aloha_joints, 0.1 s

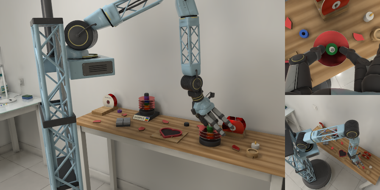R joints 26 60 -1 117 -30 -25 91, 652 -240 906, 46 -1 -89, 4 -100 3, 40, tips 0 -33 176, 30 125 157, 0 30 178, -30 124 157. Torso joints 756. Camera -195 -1181 1403, 42 87 -25, 90 -44 -3
[0.457, 1.043, -0.015, 2.041, -0.518, -0.428, 1.590, 0.26, 0.000, -0.033, 0.176, 0.030, 0.125, 0.157, 0.000, 0.030, 0.178, -0.030, 0.124, 0.157, 0.756]

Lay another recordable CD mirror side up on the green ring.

[0.484, 0.997, 0.016, 2.066, -0.513, -0.398, 1.568, 0.36, 0.000, -0.041, 0.176, 0.030, 0.125, 0.157, 0.000, 0.039, 0.178, -0.030, 0.125, 0.157, 0.756]
